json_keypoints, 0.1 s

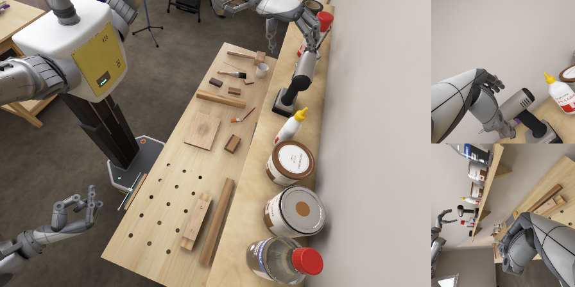R 406 -455 494, -12 98 15, 84 18 -51, 0, tips 23 48 87, 19 51 134, 6 47 80, -11 43 71. L 781 62 718, 57 -2 -82, -81 14 -57, 91, tips 10 2 134, 25 -105 136, 6 -104 135, -11 -105 131. Camera 721 -499 1054, -8 49 -87, 93 34 10
{"right": {"points": [420.4, -572.7, 475.3, 397.8, -456.8, 498.8, 414.7, -453.2, 488.7], "thumb": [22.5, 48.0, 86.6], "index": [18.6, 51.4, 134.4], "middle": [6.5, 46.8, 80.3], "ring": [-10.6, 43.3, 71.1]}, "left": {"points": [712.7, 64.5, 816.1, 736.3, 69.8, 686.2, 826.2, 54.8, 749.0], "thumb": [9.9, 2.4, 134.1], "index": [25.2, -104.6, 135.5], "middle": [6.4, -104.3, 135.2], "ring": [-11.2, -104.8, 131.3]}}

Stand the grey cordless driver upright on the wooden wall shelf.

{"right": {"points": [420.2, -572.2, 475.6, 397.8, -456.2, 499.0, 414.6, -452.6, 488.8], "thumb": [22.8, 48.7, 87.3], "index": [18.4, 51.5, 134.2], "middle": [6.6, 46.6, 80.1], "ring": [-10.6, 43.3, 71.0]}, "left": {"points": [669.5, 73.9, 816.1, 699.4, 76.8, 687.3, 786.4, 62.9, 755.2], "thumb": [9.6, 2.4, 134.0], "index": [25.2, -104.7, 135.5], "middle": [6.3, -104.5, 135.2], "ring": [-11.1, -105.0, 131.3]}}
